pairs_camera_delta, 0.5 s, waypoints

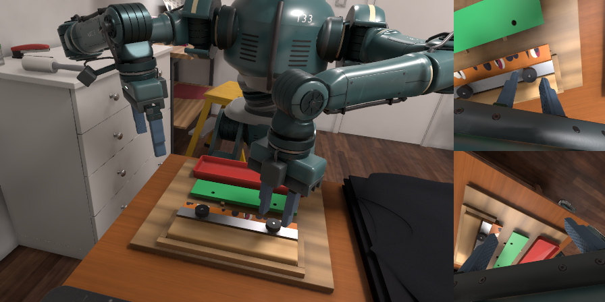R -152 -26 593, 4 88 48, -50 -40 77, 110. L 84 105 514, -8 88 47, 75 36 -56, 34. Base. Camera 400, 8 -88 -46

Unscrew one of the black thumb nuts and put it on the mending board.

R: position x=-2 y=+1 z=-14 rotation rx=-1.1 ry=-0.2 rz=+7.5 | L: position x=+0 y=+0 z=+0 | base forward=+0 left=+0 turn_left=+0.0
